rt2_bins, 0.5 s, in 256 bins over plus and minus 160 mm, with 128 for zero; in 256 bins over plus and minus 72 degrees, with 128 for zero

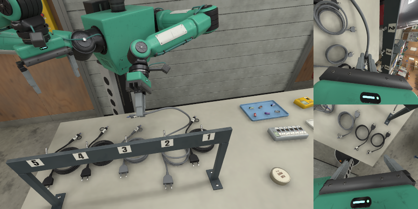R 322 -455 326, 0 0 -100, 0 -100 0, 110. L 532 -318 215, 53 -54 -66, 29 -61 74, 11. Camera 867 -560 568, -57 54 -62, 72 69 -7

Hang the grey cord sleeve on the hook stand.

0 128 128 128 128 128 128 0 138 100 130 84 147 152 254
